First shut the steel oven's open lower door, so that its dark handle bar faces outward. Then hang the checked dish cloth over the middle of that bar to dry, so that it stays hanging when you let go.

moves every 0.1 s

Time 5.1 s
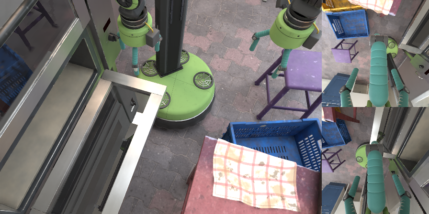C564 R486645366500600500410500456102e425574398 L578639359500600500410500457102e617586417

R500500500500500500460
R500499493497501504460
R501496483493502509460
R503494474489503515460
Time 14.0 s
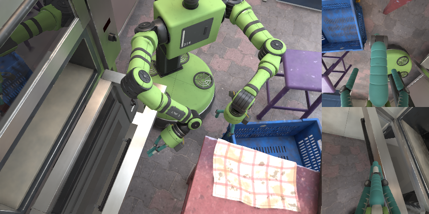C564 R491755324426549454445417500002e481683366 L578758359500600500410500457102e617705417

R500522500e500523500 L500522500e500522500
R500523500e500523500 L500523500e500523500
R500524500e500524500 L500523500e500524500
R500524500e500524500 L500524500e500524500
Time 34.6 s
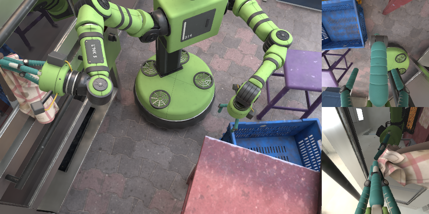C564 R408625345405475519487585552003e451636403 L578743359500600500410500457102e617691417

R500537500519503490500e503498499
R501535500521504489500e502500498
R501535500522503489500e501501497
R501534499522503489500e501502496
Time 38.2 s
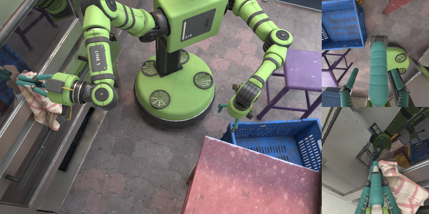C564 R408642345402495520519514597003e456634402 L578743359500600500410500457102e617690417

R499477500
hold
hold
hold
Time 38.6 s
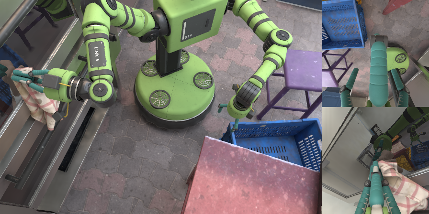C564 R408638345402493520519514597003e456634402 L578743359500600500410500457102e617690417

hold
hold
hold
hold
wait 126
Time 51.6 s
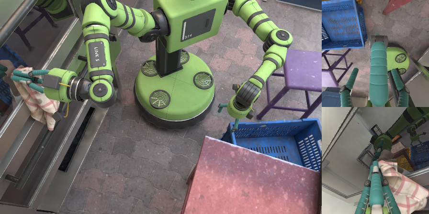C564 R408638345402493520519514597003e456634402 L578743359500600500410500457102e617690417

R501498501493499502500
R501497503486498504500
R501495504480497506500
R501495505478497507500
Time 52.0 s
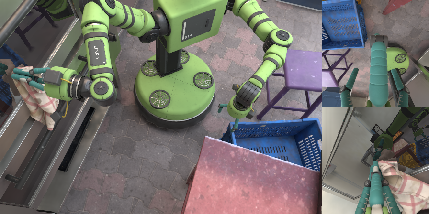C564 R408637346402492519516530594003e455634403 L578743359500600500410500457102e617690417

R501494505477497507500
R502495505477497506500
R502494505477497506500
R502495505478497506500
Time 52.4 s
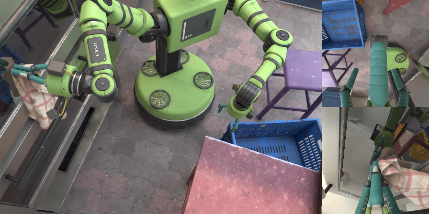C564 R409635347402490518510555583003e452634405 L578743359500600500410500457102e617690417

R501494505478497507500e497499506
R501494505478497507500e500497506
R501494505477497507500e502496506
R502494506477497506500e502496506
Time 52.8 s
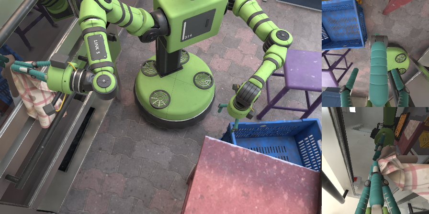C564 R409633349402487518502575566003e452633407 L578743359500600500410500457102e617690417

R502495506477497506500e502496505
R501495505479497506500e502496505
R501496503485498505500
hold
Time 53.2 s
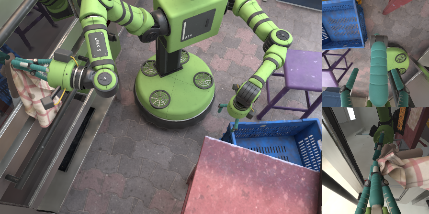C564 R409631351403484518494588548003e452632409 L578743359500600500410500457102e617690417

hold
R500500500499500500500
hold
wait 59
R500509501e501500500
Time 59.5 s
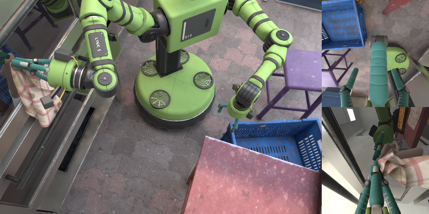C564 R410631351403484518494588547003e452632409 L578743359500600500410500457102e617690417

R500518501499500499500e501500499
R500526500499500498500e501500498
R500528500e501501496
R500529500501500497500e501502495
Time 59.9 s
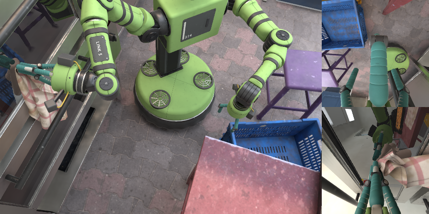C564 R410638351403486518495589546003e453632408 L578743359500600500410500457102e617690417

R500529499503500496500e500503495
R500528498509501495500e500504494
R500526497515501494500
R500523496519502493500
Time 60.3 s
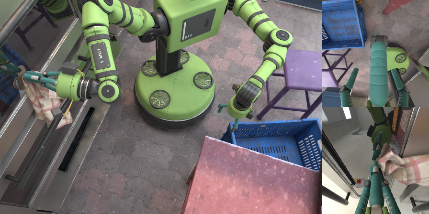C564 R410648350402489517500585553003e453633406 L578743359500600500410500457102e617691417

R500519496521502493500
R500516496522502493500e496506493
R500515496522502493500
R500516496522502493500
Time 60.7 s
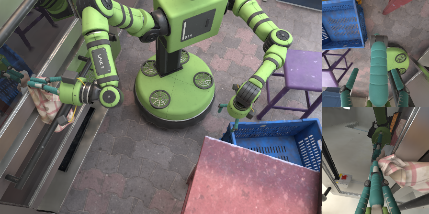C564 R410654349402493517508568573003e452635404 L578743359500600500410500457102e617690417

R500516496522502493500
R500516496522502493500
R500515496522502493500
R500515496522501493500
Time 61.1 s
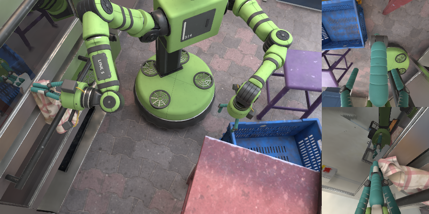C564 R410659348402496518515547587003e453636401 L578743359500600500410500457102e617690417

R500515495522501493500
R500516496522501493500
R500515496521502493500
R500511497515502495500
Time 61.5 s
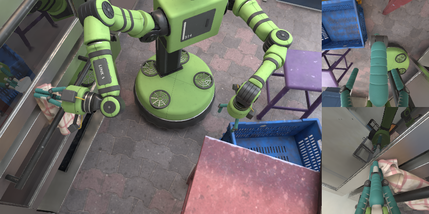C564 R410664346402499519519521596003e454638398 L578743359500600500410500457102e617690417

hold
hold
hold
hold
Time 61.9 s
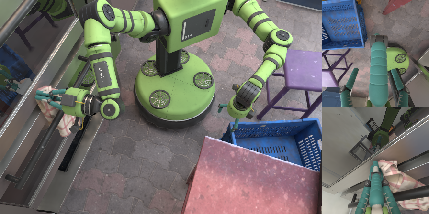C564 R410666346402500520520514597003e454638397 L578743359500600500410500457102e617690417

hold
hold
hold
hold
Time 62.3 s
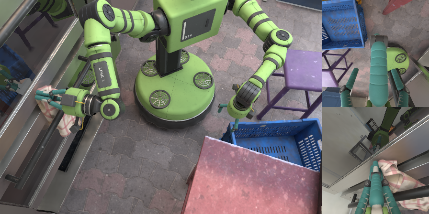C564 R410666346402500520520514597003e454638397 L578743359500600500410500457102e617690417

hold
hold
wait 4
R510499496500497499500
R521498491499495498500
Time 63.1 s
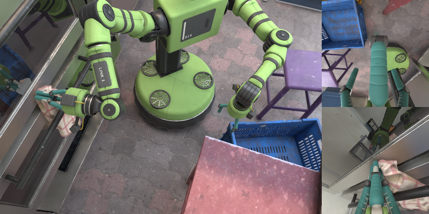C564 R410666345402500520520514597003e454638397 L578743359500600500410500457102e617690417

R533496486498492497500e515492499
R540496484498490497500
R543498482498489497500
R544502482498489496500
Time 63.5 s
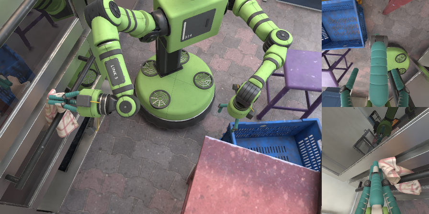C564 R422665340401504509510516598003e459636397 L578743359500600500410500457102e617690417

R542510482497490496500
R540518484497491495500
R535527486497493495500
R530534489498494495500
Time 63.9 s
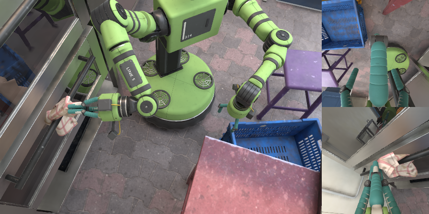C564 R436670335400509498500519598003e464636393 L578743359500600500410500457102e617690417

R524540492498495495500
R518544494498495495500
R512546496497495495500
R506547498497495494500
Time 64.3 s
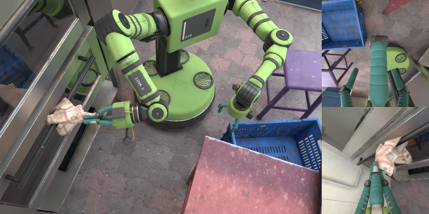C564 R443684332401514492495522597003e466641387 L578743359500600500410500457102e617690417

R499547500497495494500
R493545502498495494500
R488542505498495495500
R484538506498495495500
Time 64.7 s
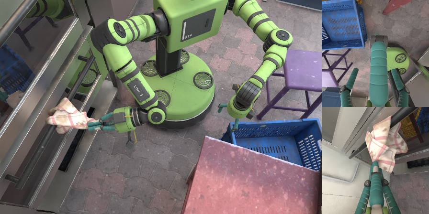C564 R442699333403520486491525596003e462646384 L578743359500600500410500457102e617690417

R481532507498496495500
R479527508498496495500
R479523508498496496500
R479521508498496496500
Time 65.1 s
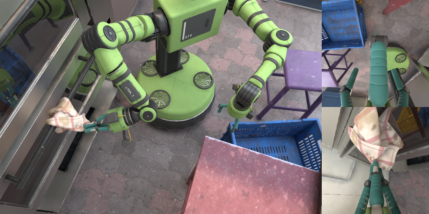C564 R435709335405525480488529595003e454649386 L578743359500600500410500457102e617690417

R481518507498497497500
R484514506498498497500
R490509504499498498500
hold
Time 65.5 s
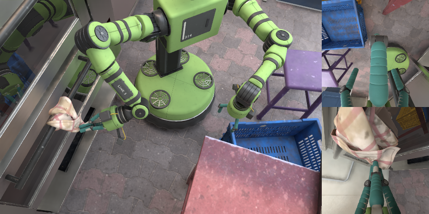C564 R430714337407527477486531594003e448651388 L578743359500600500410500457102e617690417

hold
hold
hold
hold
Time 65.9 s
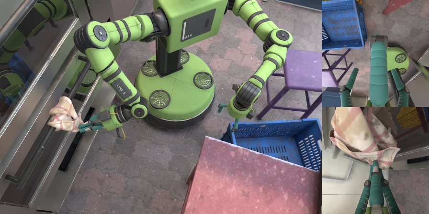C564 R429715337407528476485531594003e447651389 L578743359500600500410500457102e617690417

hold
R500500500
hold
hold
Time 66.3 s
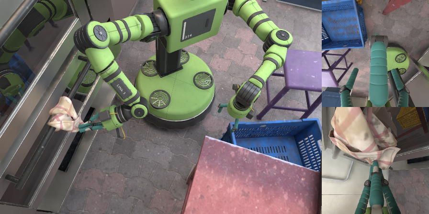C564 R429715337407527476485531594003e447651389 L578743359500600500410500457102e617690417

hold
R500500500500500500533
hold
hold
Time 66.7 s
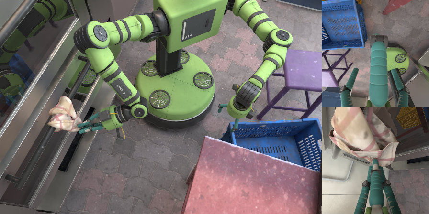C564 R429715337407527476485531594023e447652389 L578743359500600500410500457102e617690417

hold
hold
R507498502
R516495504
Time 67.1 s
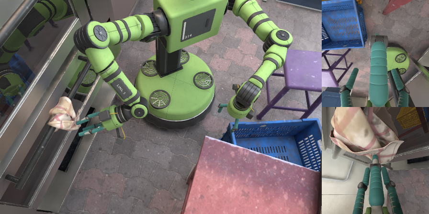C564 R430714338407528476485531594036e448651389 L578743359500600500410500457102e617690417

R526492506e515493495
R532490507501500500500
R535488507502499500500
R538486507503497499500
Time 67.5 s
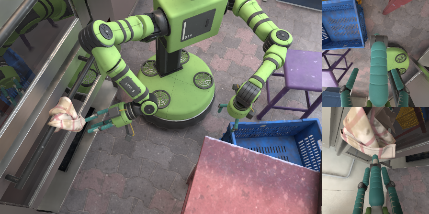C564 R439711340407528476485530594036e453649387 L578743359500600500410500457102e617690417

R541483506504494499500
R545480505506491499500
R542480503507491499500
R535483502506492499500
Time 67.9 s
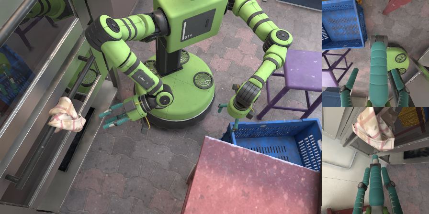C564 R454705341410530470477525594036e459644387 L578743359500600500410500457102e617690417

R523489501504494499500
hold
hold
hold
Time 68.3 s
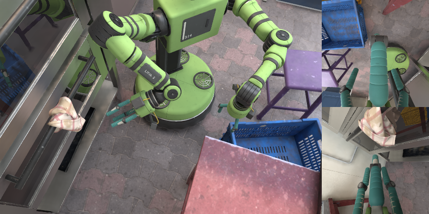C564 R460702342412532466472522594036e461642388 L578743359500600500410500457102e617690417

hold
hold
hold
hold
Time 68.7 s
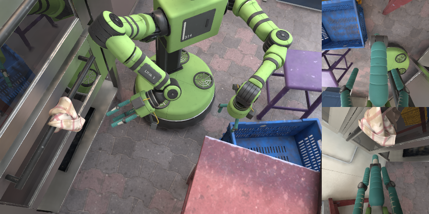C564 R460702342412532466472522593036e461642388 L578743359500600500410500457102e617690417

hold
hold
hold
hold
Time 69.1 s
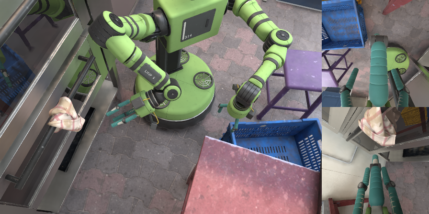C564 R460702342412532466472522594036e461642388 L578743359500600500410500457102e617690417

hold
hold
hold
hold
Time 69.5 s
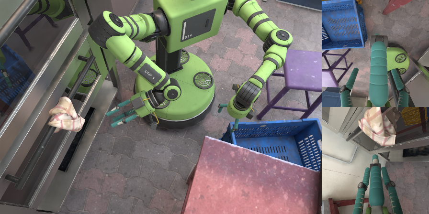C564 R460702342412532466472522594036e461642388 L578743359500600500410500457102e617690417

done
